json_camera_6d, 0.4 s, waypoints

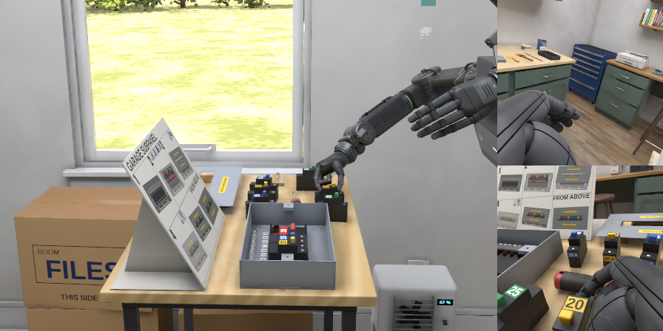R 212 61 1824, 1 85 -53, -100 1 1, 21, tips 13 16 104, 14 63 105, 5 36 56, -8 34 51, -17 33 46. L 292 -79 1133, -67 45 60, 59 -17 79, 81, tips 13 10 103, 18 -89 104, 3 -89 105, -11 -90 102, -24 -88 86. Base. Camera 619, -1 -96 -27
{"right": {"position": [0.212, 0.061, 1.824], "rotation": [-0.014, -0.528, -0.849, -1.000, 0.014, 0.008], "gripper": 0.021, "thumb": [0.013, 0.016, 0.104], "index": [0.014, 0.063, 0.105], "middle": [0.005, 0.036, 0.056], "ring": [-0.008, 0.034, 0.051], "little": [-0.017, 0.033, 0.046]}, "left": {"position": [0.292, -0.079, 1.133], "rotation": [-0.454, -0.877, 0.155, 0.593, -0.168, 0.788], "gripper": 0.081, "thumb": [0.013, 0.010, 0.103], "index": [0.018, -0.089, 0.104], "middle": [0.003, -0.089, 0.105], "ring": [-0.011, -0.090, 0.102], "little": [-0.024, -0.088, 0.086]}, "base": [0.000, 0.000, 0.000]}

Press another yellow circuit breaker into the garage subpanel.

{"right": {"position": [0.210, 0.002, 1.802], "rotation": [-0.014, -0.528, -0.849, -1.000, 0.014, 0.008], "gripper": 0.006, "thumb": [0.015, 0.037, 0.099], "index": [0.015, 0.043, 0.100], "middle": [0.005, 0.037, 0.053], "ring": [-0.008, 0.035, 0.049], "little": [-0.018, 0.034, 0.043]}, "left": {"position": [0.292, -0.079, 1.133], "rotation": [-0.454, -0.878, 0.154, 0.593, -0.168, 0.788], "gripper": 0.081, "thumb": [0.013, 0.010, 0.103], "index": [0.018, -0.089, 0.104], "middle": [0.003, -0.089, 0.105], "ring": [-0.011, -0.090, 0.102], "little": [-0.024, -0.088, 0.086]}, "base": [0.000, 0.000, 0.000]}
